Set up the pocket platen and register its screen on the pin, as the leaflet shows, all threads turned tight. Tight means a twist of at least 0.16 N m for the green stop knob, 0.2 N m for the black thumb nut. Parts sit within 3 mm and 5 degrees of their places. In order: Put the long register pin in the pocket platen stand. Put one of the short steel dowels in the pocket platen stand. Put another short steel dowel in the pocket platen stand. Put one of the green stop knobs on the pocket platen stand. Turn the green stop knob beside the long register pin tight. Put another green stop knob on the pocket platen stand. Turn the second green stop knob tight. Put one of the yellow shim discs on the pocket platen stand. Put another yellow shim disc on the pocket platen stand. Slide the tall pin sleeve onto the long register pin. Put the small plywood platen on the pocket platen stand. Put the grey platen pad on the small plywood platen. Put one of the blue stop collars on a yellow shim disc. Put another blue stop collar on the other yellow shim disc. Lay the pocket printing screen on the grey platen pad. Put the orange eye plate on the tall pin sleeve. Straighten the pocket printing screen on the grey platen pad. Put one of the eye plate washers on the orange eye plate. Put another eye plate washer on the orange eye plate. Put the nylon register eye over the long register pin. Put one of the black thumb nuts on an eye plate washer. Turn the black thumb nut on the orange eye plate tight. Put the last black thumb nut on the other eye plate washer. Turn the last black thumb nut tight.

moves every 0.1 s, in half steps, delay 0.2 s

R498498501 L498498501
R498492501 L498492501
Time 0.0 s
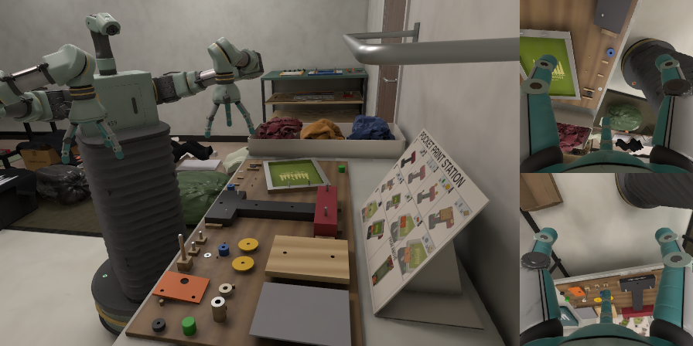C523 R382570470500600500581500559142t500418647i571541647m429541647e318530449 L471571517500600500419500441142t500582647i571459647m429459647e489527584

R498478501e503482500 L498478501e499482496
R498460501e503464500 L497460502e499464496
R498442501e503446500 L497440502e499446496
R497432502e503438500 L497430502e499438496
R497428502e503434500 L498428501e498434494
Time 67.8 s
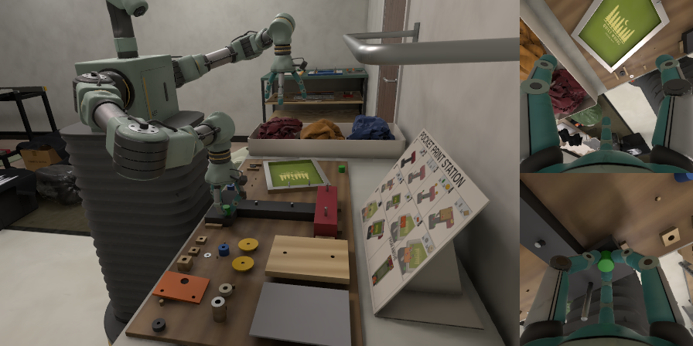C523 R469615460500600500400500497019t500482646i515508645m485509646e441549396 L520555560500600500480500402142t500582647i571459647m429459647e488511622

R500496500500656500500
R500496500500656500500
R500496500500656500500
R500496500500656500500
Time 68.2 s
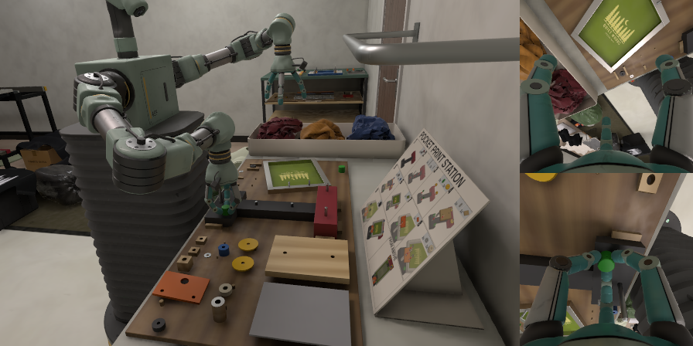C523 R469615460500600500431500572019t500483645i515508646m485509646e439555397 L520555561500600500480500402142t500582647i571459647m429459647e488511621

R500496500500658500500
R500496500500658500500
R500496500500650500500
R500496500500610500500i480493490
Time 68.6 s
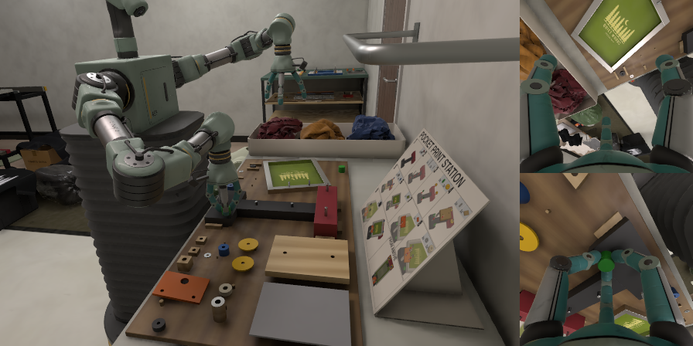C523 R469615460500600501507499600019t500483645i515508646m485509646e437563398 L520555561500600500480500402142t500582647i571459647m429459647e488511621

R500496500498566501500
hold
hold
R499496498499502498500
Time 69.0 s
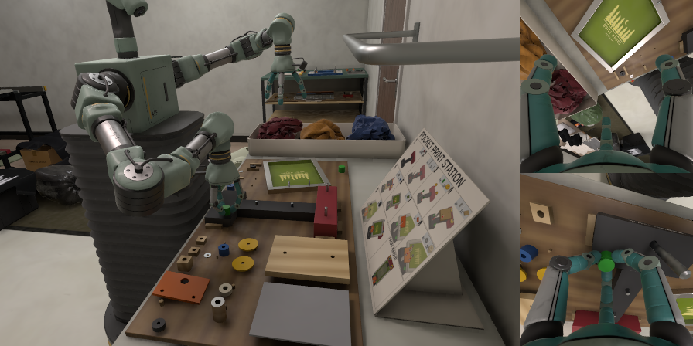C523 R469615460500600500552500585019t500482645i515508646m485509646e436567400 L520555561500600500480500402142t500582647i571459647m429459647e488511621

hold
hold
Rt500510495i485495492m514489491
R499496498500488500500t500503499i495498498m505496498
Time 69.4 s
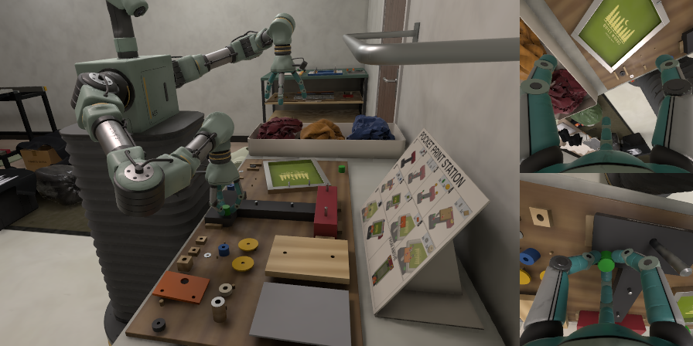C523 R469615460500600500554500584019t500482645i515508646m485509646e435567400 L520555561500600500480500402142t500582647i571459647m429459647e488511621

R499496498500450500500t500499500i501500500m499500500
R499496498500408500500t500498500i502501500m498501500
R500496500500372500500t500497500i502501500m497501500
R498498501500354500500t500496500i503501500m497502500
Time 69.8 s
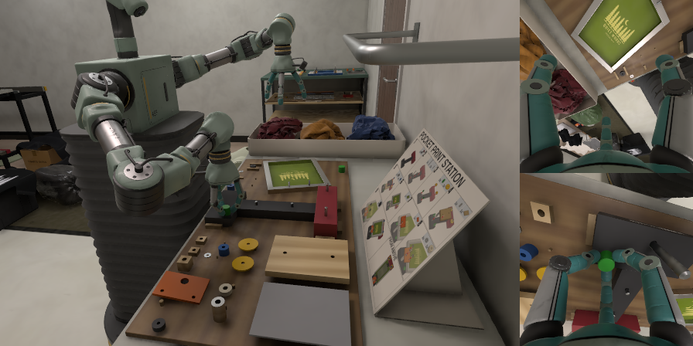C523 R469615460500600500537500593023t500480646i517510646m483510647e436566399 L520555561500600500480500402142t500582647i571459647m429459647e488511621

R498498501500346500500t500495500i506504500m494504500
R498498501500344500500t500495500m495503500
R497498499500344500500
R497498499500344500500
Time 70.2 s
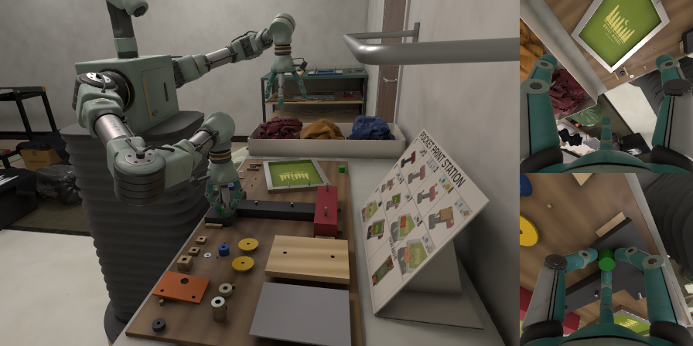C523 R470615460500600500460500592035t500475646i522513646m478513646e438558398 L520555560500600500480500402142t500582647i571459647m429459647e488511621

R498498501499344498500
R498498501500344500500
R496496501500344500500
R498496501500344500500
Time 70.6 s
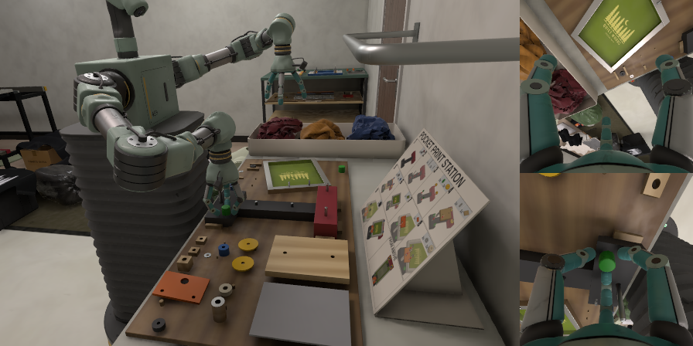C523 R469615460500600500405500532038t500473646i524514646m477513647e440551397 L520555560500600500480500402142t500582647i571459647m429459647e488511621

R498496501500342500500
R498498501500342500500
R498498501500344500500
R497498499500344500500
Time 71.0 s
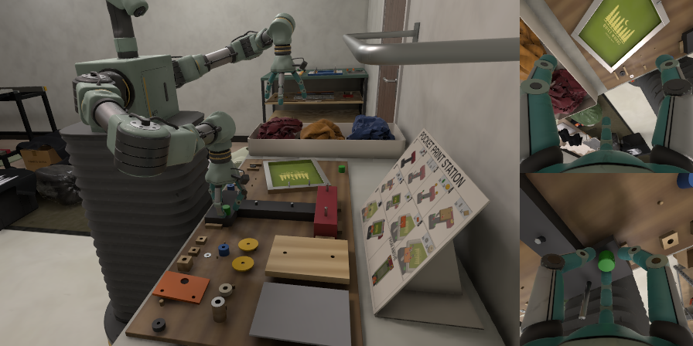C523 R469615460500600500413500451038t500473646i524514646m477513647e443544397 L520555561500600500480500402142t500582647i571459647m429459647e488511621

R497498499500344500500
R497498499500344500500
R498496501500344500500e519448510
R498496501500344500500
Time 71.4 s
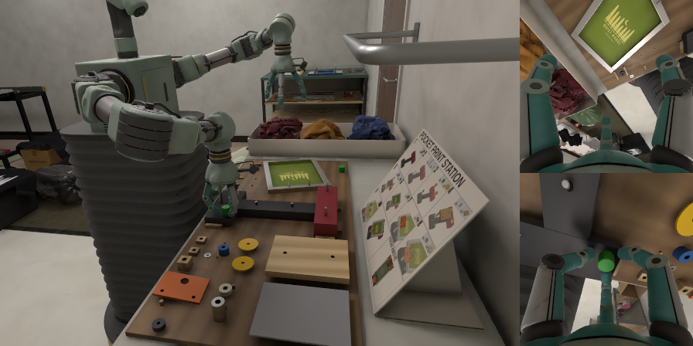C523 R469615460500600500478500403038t500473646i524514646m477513647e445537398 L520555561500600500480500402142t500582647i571459647m429459647e488511621

R498496501500344500500
R497498499500344500500
R497498499500344500500
R497498499500344500500
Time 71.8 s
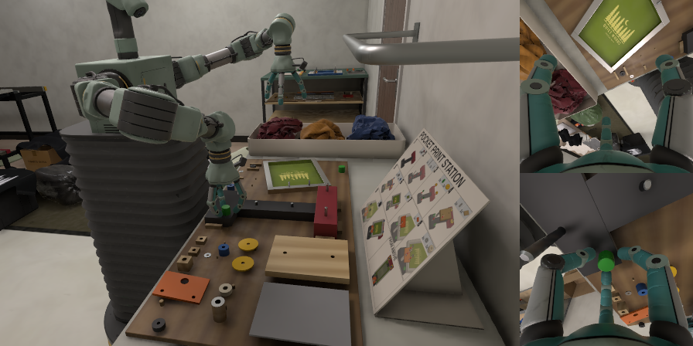C523 R469615460500600500557500418038t500473646i524514646m477513647e447529399 L520555561500600500480500402142t500582647i571459647m429459647e488512621

R498498501500342500500
R498498501500350500500t500503501i497498500m504498500
R498498501500390500500t500504501i496497500
Rt500504500m504497500
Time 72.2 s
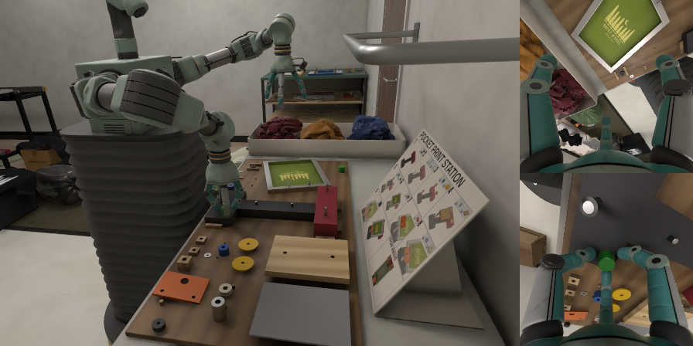C523 R469615460500600500599500487037t500474646i523514646m477513647e449522402 L520555561500600500480500402142t500582647i571459647m429459647e488512621

R498496501500476500500t500506500i496497500m504497500
R497498499500502500500t500505500i496498500m504497500
R497498499500548500500t500505500i496498500m505498500
R498498501500594500500t500501500i496498500m505498500
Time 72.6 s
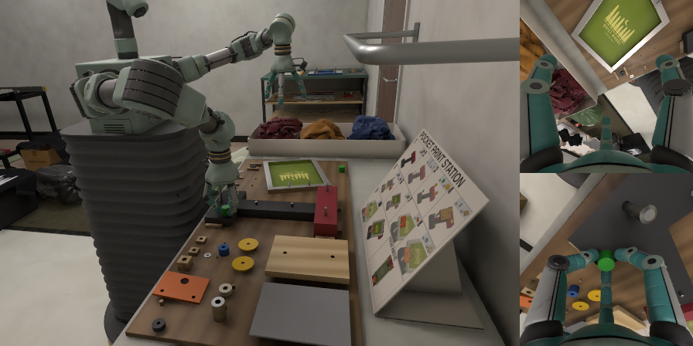C523 R469615460500600500599500513024t500480647i518510647m482510647e450520403 L520555561500600500480500402142t500582647i571459647m429459647e488512621

R498498501500630500500t500502499i498499499m502499499
R498498501500646500500t500508496i491495495m508493495
R498498501500652500500t500513494i487493492m513489491
R498498501500656500500t500514493i485492491m515488490e490542489
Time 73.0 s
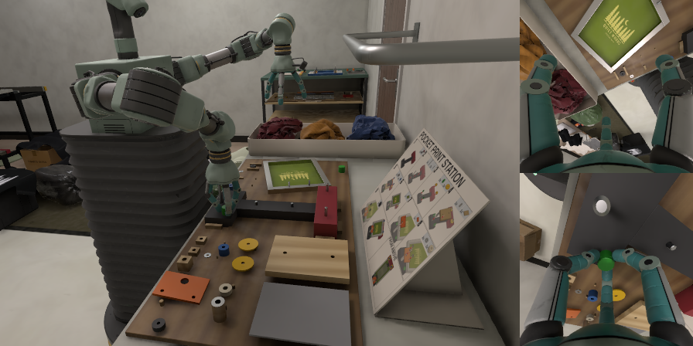C523 R469615460500600500591500458021t500481647i516509646m485510647e448525401 L520555560500600500480500402142t500582647i571459647m429459647e488512621

R498496501500656500500t500515493i484491491m516487489
R498496501500656500500t500517492i483490490m518486488
R498496501500656500500
R498496501499658498500t500516492
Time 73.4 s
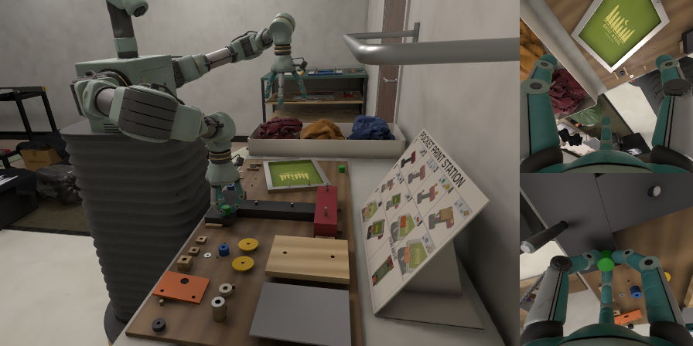C523 R469615460500600500531500405019t500482646i514509645m486510646e446532399 L520555560500600500480500402142t500582647i571459647m429459647e488511622

R498496501499658498500i484489490m518485488
R498496501499658498500
R498496501500656500500
R498496501500656500500
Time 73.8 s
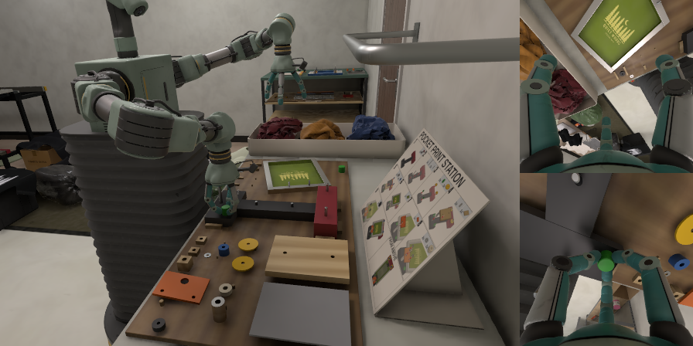C523 R469615460500600500450500413019t500482646i514509645m486510646e444539397 L520555560500600500480500402142t500582647i571459647m429459647e488511622

R498496501500656500500
R500496500500658500500
R500496500500658500500m517484488
R500496500500658500500
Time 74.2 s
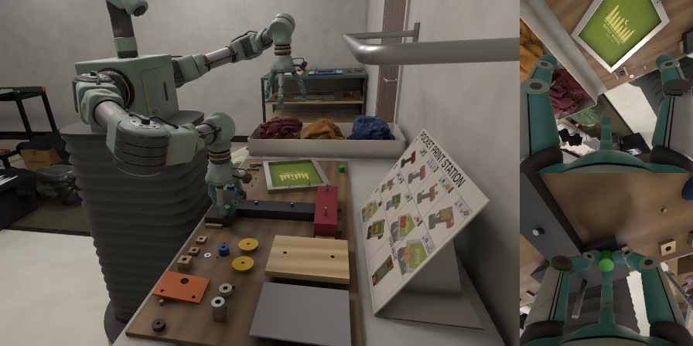C523 R469615460500600500402500479019t500482646i514509645m486510646e441547397 L520555561500600500480500402142t500582647i571459647m429459647e488511622

R500496500500656500500
R500496500500656500500
R500496500500656500500
R500496500500658500500
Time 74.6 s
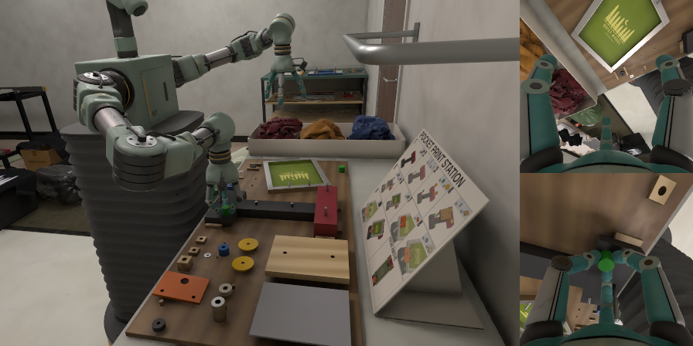C523 R469615460500600500419500558019t500483646i514509645m485509646e439554397 L520555561500600500480500402142t500582647i571459647m429459647e488511622

R500496500500658500500
R500496500500656500500
R499496498500656500500i484488491m516483488
R497496499500648500500
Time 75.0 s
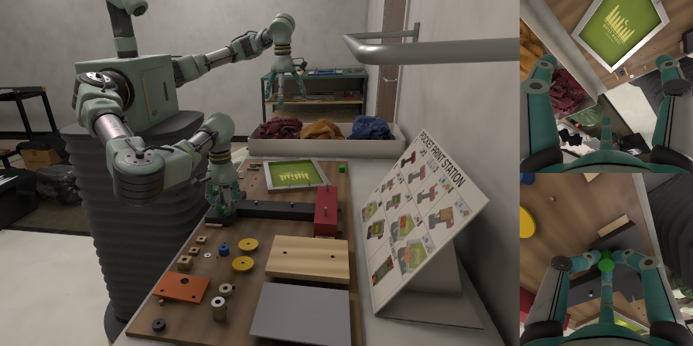C523 R469615460500600501489499599019t500482646i514509645m485509646e437562398 L520555561500600500480500402142t500582647i571459647m429459647e488511622

R497496499498610501500
R497496499498566501500
hold
hold
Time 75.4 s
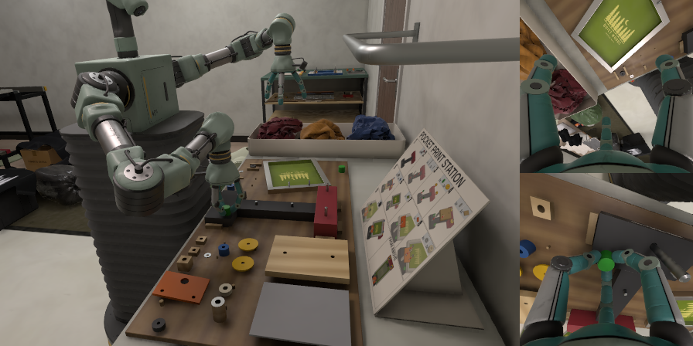C523 R469615461500600500551500586018t500482646i514509646m485509646e435568400 L520555561500600500480500402142t500582647i571459647m429459647e488511622

hold
hold
Rt500512494i488491493m514489491
R497496499500488500500t500504498i496497498m504495497
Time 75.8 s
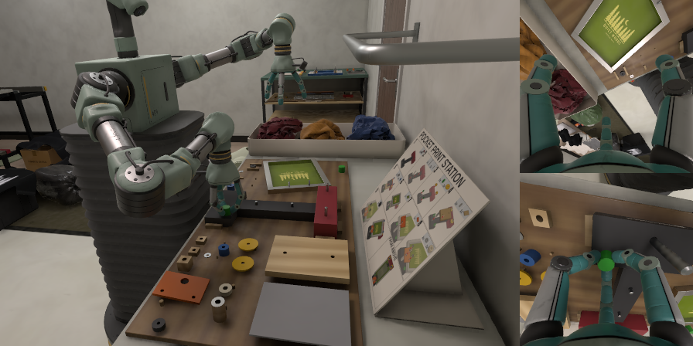C523 R469615461500600500556500583019t500482646i514509646m485509646e435568400 L520555561500600500480500402142t500582647i571459647m429459647e488511622

R497496499500450500500t500499500i501500500m499500500
R497496499500408500500t500498500i502501500m498501500
R497498499500372500500t500497500i503501500m498502500
R497498499500354500500t500496500i503501500m497502500
R498498501500346500500t500494500i506502500m494503500
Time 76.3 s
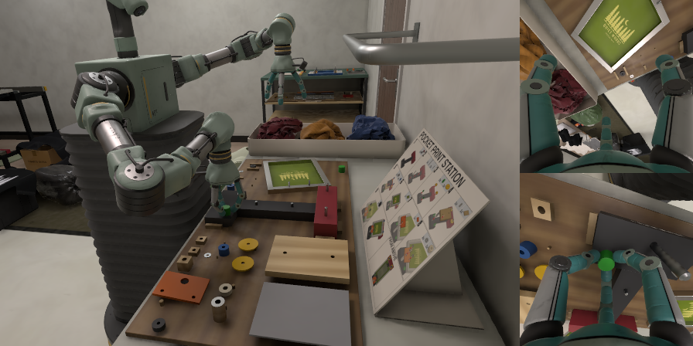C523 R469615460500600500531500595024t500480647i517511646m483510646e436565399 L520555561500600500480500402142t500582647i571459647m429459647e488511622

R498498501500344500500t500495500
R498498501500344500500m496502500
R498498501500344500500
R498496501500344500500
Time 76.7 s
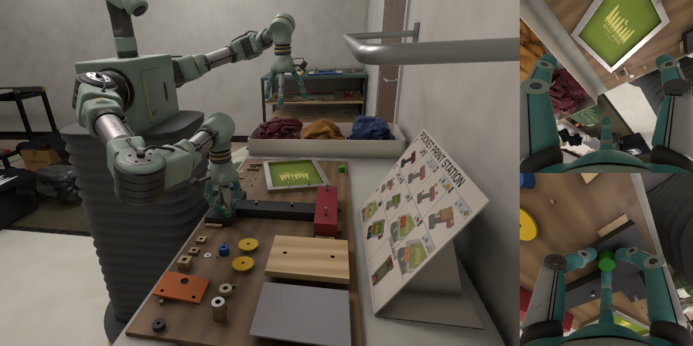C523 R469615460500600500453500588035t500474647i522513646m478513646e439557398 L520555560500600500480500402142t500582647i571459647m429459647e488511622

R498496501500344500500
R497496499500344500500
R497498499500344500500
R497498499500344500500e515450501
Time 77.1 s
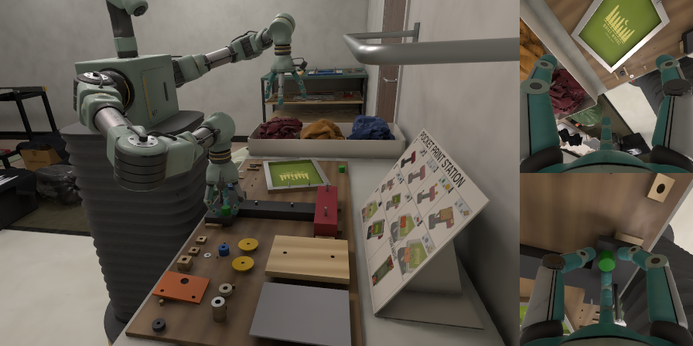C523 R469615460500600500403500524037t500473646i523513646m477514646e441550397 L520555561500600500480500402142t500582647i571459647m429459647e488511622

R498498501500344500500
R498498501500342500500
R498496501500344500500
R497496499500344500500
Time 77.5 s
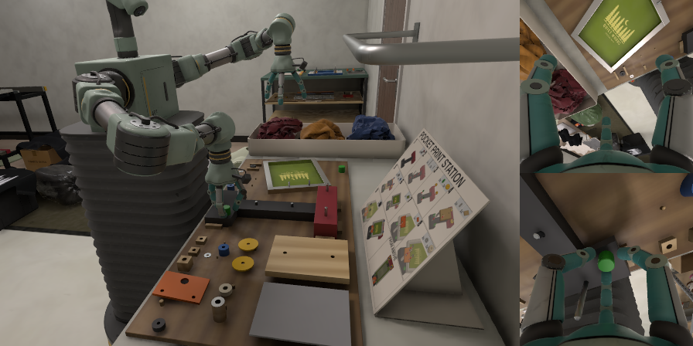C523 R469615460500600500417500444037t500473646i523513646m477514646e443542397 L520555561500600500480500402142t500582647i571459647m429459647e488511622

R497496499500344500500
R498498501500344500500
R498498501500344500500
R498498501500344500500e518450515
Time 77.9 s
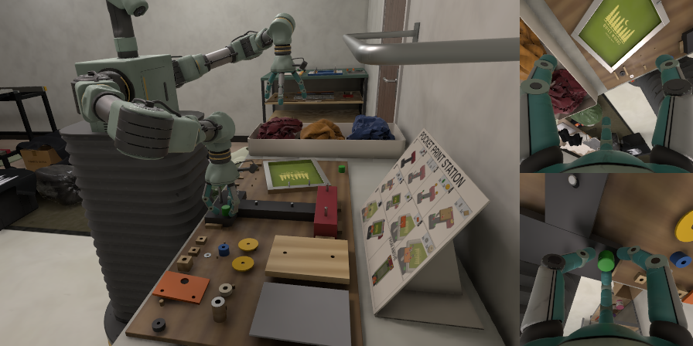C523 R469615460500600500485500401037t500473646i523513646m477514646e445535398 L520555561500600500480500402142t500582647i571459647m429459647e488511622

R498498501500342500500
R498498501500342500500
R498498501500344500500
R497498499500344500500
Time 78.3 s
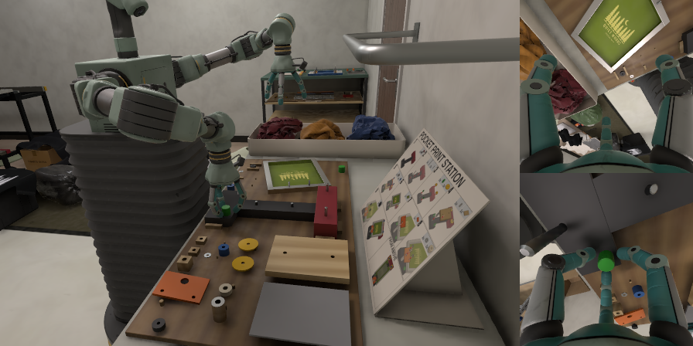C523 R469615460500600500564500423037t500473646i523513646m477514646e448527400 L520555561500600500480500402142t500582647i571459647m429459647e488511621

R497498499500352500500t500504500i497498500m503498500
R498496501500390500500t500505500i496498500m504498500
R498496501t500505500i496498500m504498500
R498496501500476500500t500505500i496498500m504498500
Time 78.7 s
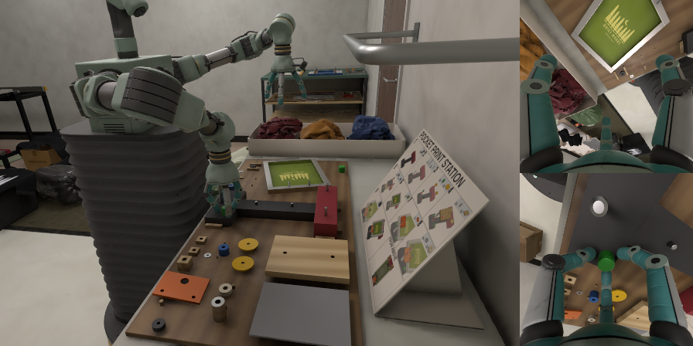C523 R469615460500600500600500493034t500475647i522512646m478513646e450521402 L520555561500600500480500402142t500582647i571459647m429459647e488511621

R497498499500502500500t500505500i496498500m504498500
R497498499500548500500t500505500i496498500m504498500
R498498501500592500500t500499500i496498500m504497500
R498498501500630500500t500501500i499500500m500499500
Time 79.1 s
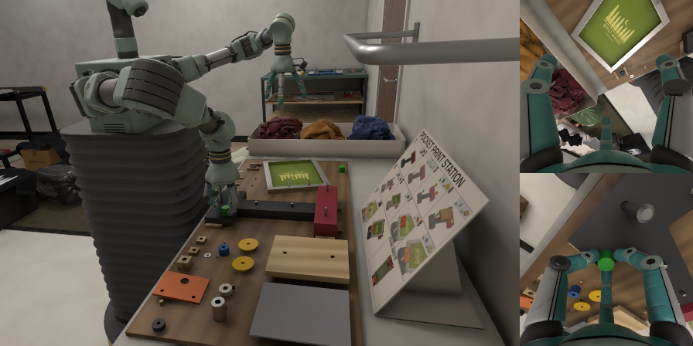C523 R469615460500600500600500509023t500481647i517510647m483511647e450520403 L520555561500600500480500402142t500582647i571459647m429459647e488511621

R500500500500646500500t500508497i492496496m507495496
R497498499500654500500t500515494i485492492m514491492
R497498499500656500500t500518491i480489487m519488488
R497498499500658500500i480490488
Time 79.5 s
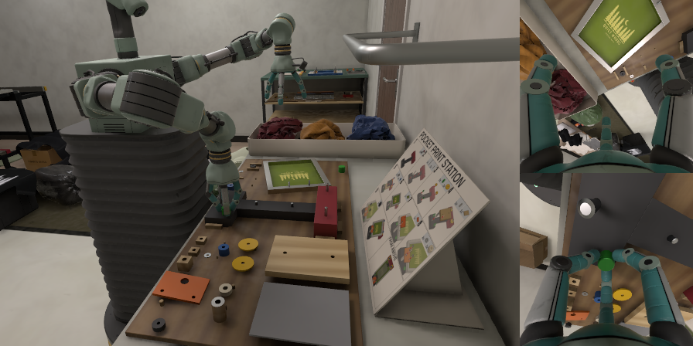C523 R469615460500600500585500447020t500482647i516509646m484510646e448527400 L520555561500600500480500402142t500582647i571459647m429459647e488511621

R497498499500656500500t500516492e489542493
R497496499500656500500
R497496499500656500500
R497496499500658500500
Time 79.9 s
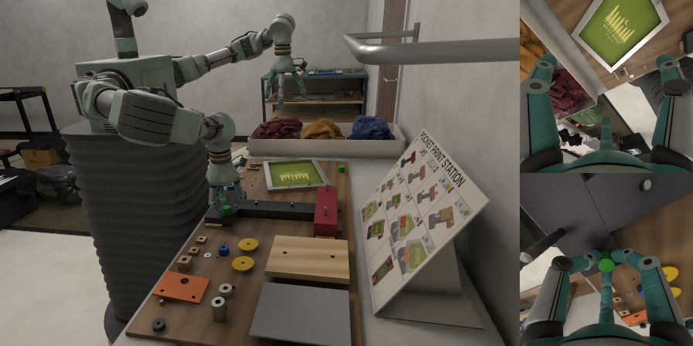C523 R469615460500600500518500402018t500483646i515508646m485510646e445534398 L520555561500600500480500402142t500582647i571459647m429459647e488511621

R497496499500658500500
R498496501500658500500
R498496501500656500500
R498496501500656500500i480492489
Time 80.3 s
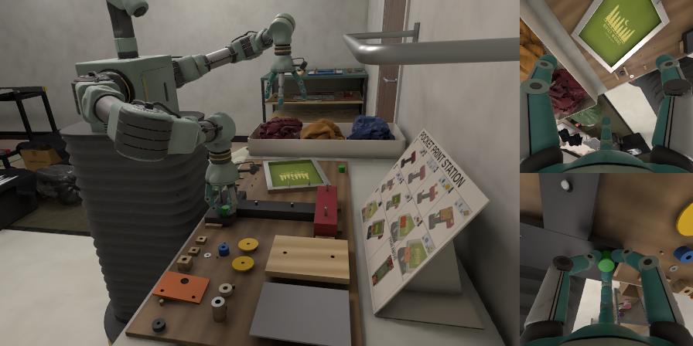C523 R470615460500600501439500421018t500483646i515508646m485510646e443541397 L520555561500600500480500402142t500582647i571459647m429459647e488511621

R498496501500656500500
R498496501500656500500
R498496501500658500500
R498496501500658500500
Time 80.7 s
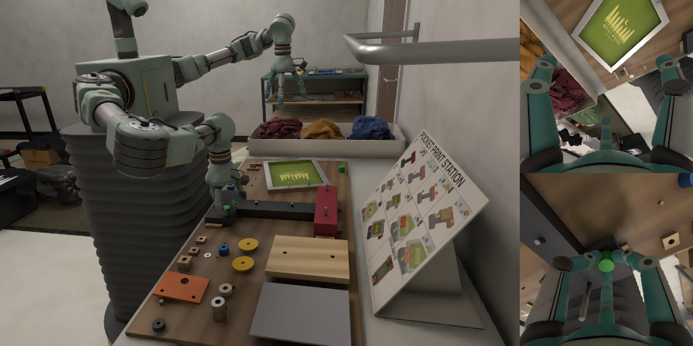C523 R469615460500600500400500492018t500483646i515508646m485510646e441548396 L520555560500600500480500402142t500582647i571459647m429459647e488511621

R498496501500658500500
R499496503500656500500
R499496503500656500500
R499496503500656500500i480492489m518486489
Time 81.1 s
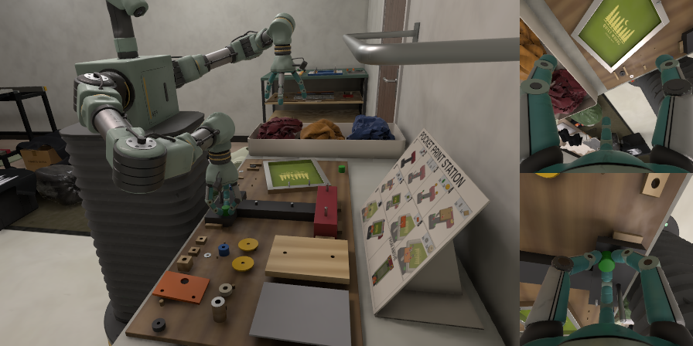C523 R469615460500600500427500568018t500484646i515508646m485510646e438556397 L520555560500600500480500402142t500582647i571459647m429459647e488511621

R498496501500656500500
R498498501500658500500i477496488m514483489
R498498501500650500500
R496496501500612500500i474499488m509479490
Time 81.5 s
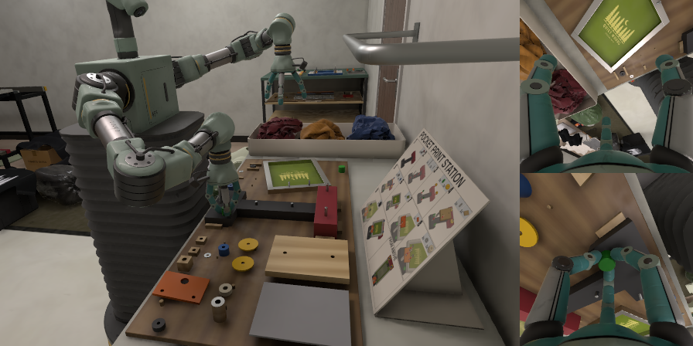C523 R469615460500600500501500600019t500483646i518505646m489513645e437564399 L520555560500600500480500402142t500582647i571459647m429459647e488511621

R496496501500568500500m507477490
Ri477502490m507474490
Rt501516492i479504491m507472489
hold
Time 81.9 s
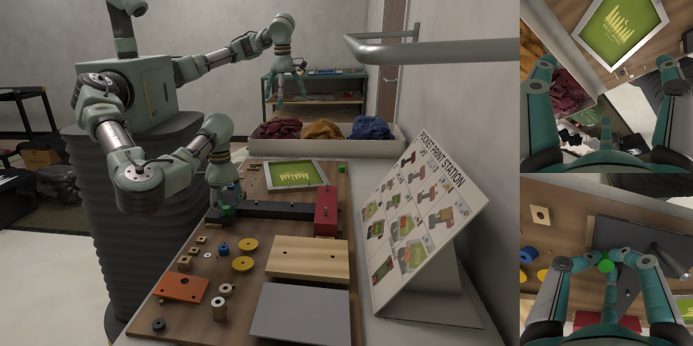C523 R469615461500600500555500584017t500483646i514502645m490516645e436568400 L519555561500600500480500402142t500582647i571459647m429459647e488511621

Ri478506491
Rt501513493i484501493m508479491
R501496497500498500500t500504498i495501498m503494498
R501496497500492500500t500499500i501500500m499500500
R501496497500460500500t500498500i501501500m497501500
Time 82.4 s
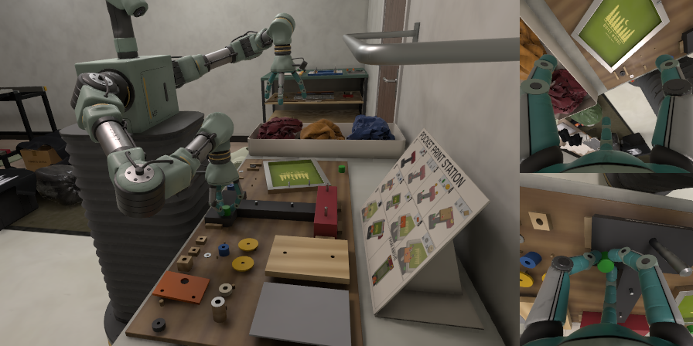C523 R469615461500600500557500582018t500483646i515503645m490516645e436568400 L520555561500600500480500402142t500582647i571459647m429459647e488511621

R501496497500424500500t500497500i502502500m496501500
R500498500499394498500t500496500i502503500m496501500
R498498501500378500500t500492500i506508500m491500501
R498498501500372500500t500494500i506509500m491497501
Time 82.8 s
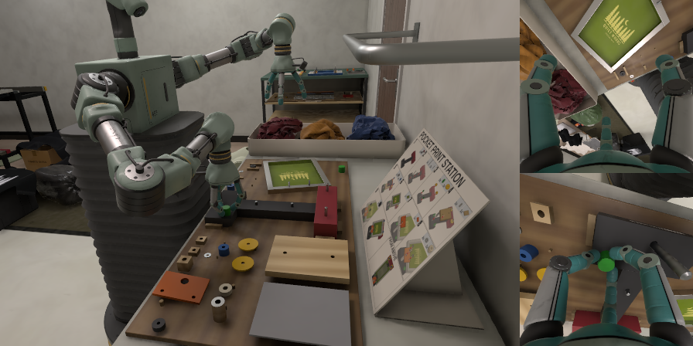C523 R469615460500600500537500593025t500480647i519504646m488518645e436565399 L520555560500600500480500402142t500582647i571459647m429459647e488511621

R498498501500376500500t500505500i496504501m499491501
R497498499500410500500t500505500i497501501m501493501
Rt500505500
Rt500505500i496497500m504497500
